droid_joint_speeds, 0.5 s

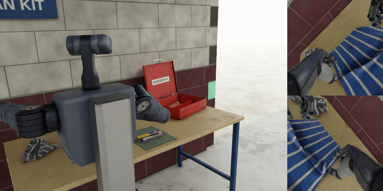R joints 32 51 -45 106 44 -59 23, 539 -236 43, 0 0 -100, 94 35 0, 30, tips 15 24 124, 21 69 126, 4 70 125, -13 70 122, -28 72 109. L joints 87 15 -117 97 40 -60 97, 539 -11 44, 0 0 -100, -99 15 0, 30, tips 15 -24 124, 21 -70 125, 4 -69 125, -13 -70 121, -27 -72 110. Torso joints 730. Base. Camera -813 329 697, 80 -54 -25, -56 -82 -4

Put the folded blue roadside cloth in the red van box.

[-0.19, 0.17, 0.08, 0.44, -0.21, -0.18, 0.43, 0.68, 0.000, 0.000, 0.000, 0.000, 0.000, 0.000, 0.000, 0.000, 0.000, 0.000, 0.000, 0.000, 0.000, 0.000, 0.000, 0.07, 0.04, 0.00, 0.38, -0.06, -0.21, 0.18, 0.69, 0.000, 0.000, 0.000, 0.000, 0.000, 0.000, 0.000, 0.000, 0.000, 0.000, 0.000, 0.000, 0.000, 0.000, 0.000, 0.001, 0.000, 0.000, 0.000]
